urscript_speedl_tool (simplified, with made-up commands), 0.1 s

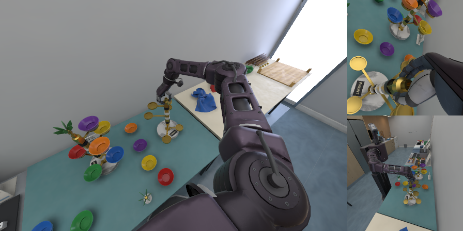R -45 452 496, 21 98 6, -93 22 -29, 28, tips 13 18 104, 20 58 105, 5 59 105, -8 34 52, -17 33 47. Base. Head -36 49. Camera 760, 0 76 65, 100 0 0

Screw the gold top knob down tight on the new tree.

speedl(in_tool([-0.003, -0.002, 0.005, 0.00, 0.34, 1.46]), a=5)
rq_move(217)
set_thumb([0.009, 0.021, -0.006])
set_index([-0.005, -0.012, -0.002])
set_middle([0.000, -0.009, -0.004])
set_ring([0.000, 0.000, 0.000])
set_little([0.000, 0.000, 0.000])
set_base([0.000, 0.000, 0.00])
set_head([0.00, 0.00])
